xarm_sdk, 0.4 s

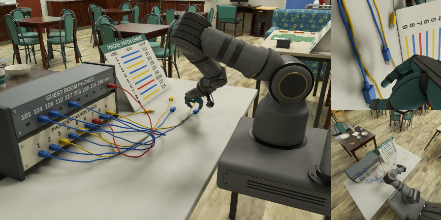R 389 -299 852, -1 -54 -84, 100 -2 0, 14, tips 13 21 105, 13 58 105, 5 37 62. Base. Camera 48 768 1312, 37 -84 -39, -91 -40 0
arm.set_servo_cartesian([388.9, -299.4, 851.8, 179.9, 32.8, 88.7])
arm.set_gripper_position(147)
arm.move_thumb(12.9, 20.9, 104.7)
arm.move_index(12.8, 58.2, 105.2)
arm.move_middle(5.4, 36.7, 62.0)
base.move(0.0, 0.0, 0.0)

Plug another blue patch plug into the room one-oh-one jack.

arm.set_servo_cartesian([388.7, -301.3, 834.8, 179.9, 32.8, 89.2])
arm.set_gripper_position(146)
arm.move_thumb(13.2, 20.7, 104.9)
arm.move_index(12.3, 58.6, 105.1)
arm.move_middle(5.3, 36.3, 61.6)
